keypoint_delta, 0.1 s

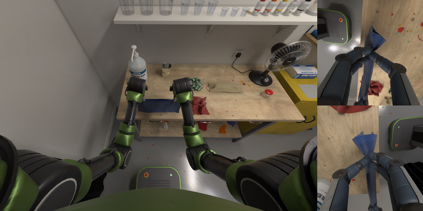R 112 672 462, 0 100 0, 0 0 -100, 0, tips 0 -10 145, 12 3 146, -12 3 146. L -107 672 466, 0 100 0, -4 0 100, 0, tips 0 6 145, 12 -6 146, -12 -5 146. Base. Head 0 58. Camera 1770, 0 85 53, 100 0 0

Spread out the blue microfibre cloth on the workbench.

R500501472500499500500499500t500533479i500476486m500476486 L499502472500499500500499500t500469479i500525485m500525486 B500500500
